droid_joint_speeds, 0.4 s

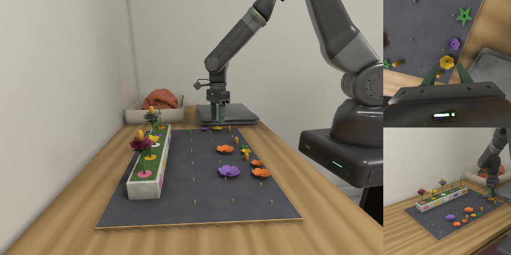R joints 27 42 93 1 45 -43, 445 -272 61, 0 1 -100, 26 -97 -1, 51. Torso joints 441. Camera 673 522 309, -14 -94 -33, -99 16 -3

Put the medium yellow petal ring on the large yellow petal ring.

[-0.01, 0.04, 0.02, -0.02, -0.06, 0.02, 0.54, 0.000]
